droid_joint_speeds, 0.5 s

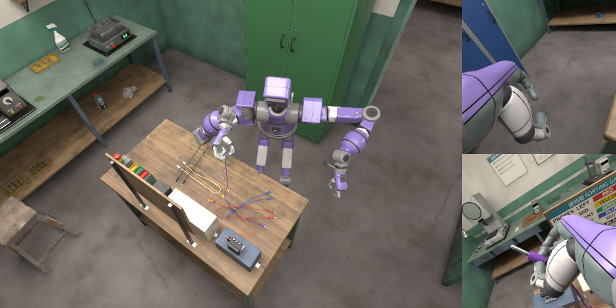R joints 116 43 -32 114 47 -103 114, 548 -192 1370, 70 57 -43, 63 -77 0, 1, tips 17 35 105, 19 57 108, 6 45 62, -10 43 56. L joints 77 98 -66 132 49 -51 82, 423 351 946, 10 -22 -97, -91 -42 0, 13, tips 17 -27 106, 17 -67 108, 6 -43 74, -10 -41 66. Torso joints 425. Base. Camera 1257 34 2427, -56 -17 -81, -18 98 -8

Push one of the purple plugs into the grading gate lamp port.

[0.48, -0.22, -0.08, -0.38, -0.32, -0.03, 0.12, 1.00, 0.000, 0.000, 0.000, 0.000, 0.000, 0.000, 0.000, 0.000, 0.000, 0.000, 0.000, 0.000, 0.00, 0.00, 0.00, 0.00, 0.00, 0.00, 0.00, 0.87, 0.000, 0.000, 0.000, 0.000, 0.000, 0.000, 0.000, 0.000, 0.000, 0.000, 0.000, 0.000, -0.001, 0.000, 0.000, 0.000]
